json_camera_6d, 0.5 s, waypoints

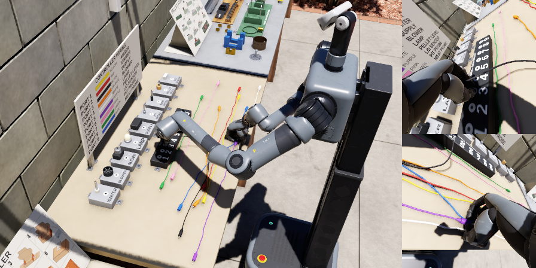R 163 35 2014, 9 77 63, -80 -33 51, 3, tips 17 30 107, 25 55 110, 6 44 68, -13 41 60. L -156 31 1916, -7 68 73, 25 72 -64, 1, tips 17 -37 123, 24 -57 125, 6 -53 123, -14 -43 56. Base. Camera 1361, 3 -75 -66
{"right": {"position": [0.163, 0.035, 2.014], "rotation": [-0.600, 0.548, -0.583, -0.795, -0.330, 0.509], "gripper": 0.003, "thumb": [0.017, 0.030, 0.107], "index": [0.025, 0.055, 0.110], "middle": [0.006, 0.044, 0.068], "ring": [-0.013, 0.041, 0.060]}, "left": {"position": [-0.156, 0.031, 1.916], "rotation": [0.966, -0.141, 0.219, 0.251, 0.724, -0.642], "gripper": 0.001, "thumb": [0.017, -0.037, 0.123], "index": [0.024, -0.057, 0.125], "middle": [0.006, -0.053, 0.123], "ring": [-0.014, -0.043, 0.056]}, "base": [0.000, 0.000, 0.000]}

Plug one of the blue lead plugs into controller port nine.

{"right": {"position": [0.162, 0.026, 2.008], "rotation": [-0.601, 0.546, -0.584, -0.796, -0.337, 0.504], "gripper": 0.009, "thumb": [0.017, 0.029, 0.108], "index": [0.026, 0.065, 0.108], "middle": [0.006, 0.043, 0.075], "ring": [-0.013, 0.040, 0.066]}, "left": {"position": [-0.156, 0.041, 1.923], "rotation": [0.966, -0.146, 0.213, 0.252, 0.716, -0.651], "gripper": 0.000, "thumb": [0.020, -0.055, 0.116], "index": [0.023, -0.046, 0.121], "middle": [0.006, -0.045, 0.119], "ring": [-0.013, -0.043, 0.057]}, "base": [0.000, 0.000, 0.000]}
